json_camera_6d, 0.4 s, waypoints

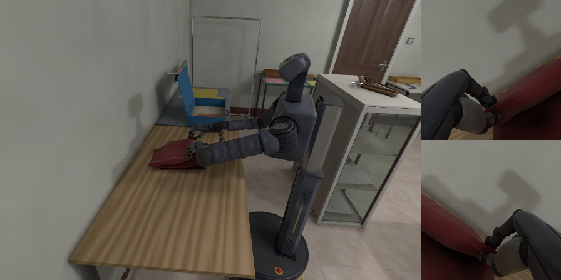R -129 -13 1504, -70 68 24, -70 -55 -45, 3, tips 19 32 124, 21 50 126, 7 50 125, -13 47 122, -28 49 109. L -117 81 1342, -70 59 40, 71 63 32, 2, tips 16 -35 125, 21 -52 126, 6 -52 126, -13 -49 122, -27 -49 109. Base. Camera 1607, 4 -87 -50
{"right": {"position": [-0.129, -0.013, 1.504], "rotation": [0.170, 0.486, -0.857, -0.698, -0.554, -0.453], "gripper": 0.003, "thumb": [0.019, 0.032, 0.124], "index": [0.021, 0.050, 0.126], "middle": [0.007, 0.050, 0.125], "ring": [-0.013, 0.047, 0.122], "little": [-0.028, 0.049, 0.109]}, "left": {"position": [-0.117, 0.081, 1.342], "rotation": [0.058, -0.508, 0.860, 0.710, 0.626, 0.322], "gripper": 0.002, "thumb": [0.016, -0.035, 0.125], "index": [0.021, -0.052, 0.126], "middle": [0.006, -0.052, 0.126], "ring": [-0.013, -0.049, 0.122], "little": [-0.027, -0.049, 0.109]}, "base": [0.000, 0.000, 0.000]}

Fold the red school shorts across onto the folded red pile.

{"right": {"position": [-0.126, -0.010, 1.503], "rotation": [0.179, 0.483, -0.857, -0.690, -0.560, -0.459], "gripper": 0.000, "thumb": [0.021, 0.072, 0.103], "index": [0.018, 0.026, 0.113], "middle": [0.005, 0.039, 0.119], "ring": [-0.012, 0.048, 0.122], "little": [-0.028, 0.050, 0.109]}, "left": {"position": [-0.112, 0.084, 1.342], "rotation": [0.049, -0.508, 0.860, 0.710, 0.623, 0.328], "gripper": 0.000, "thumb": [0.020, -0.076, 0.103], "index": [0.018, -0.025, 0.113], "middle": [0.005, -0.039, 0.119], "ring": [-0.013, -0.048, 0.121], "little": [-0.027, -0.050, 0.109]}, "base": [0.000, 0.000, 0.000]}
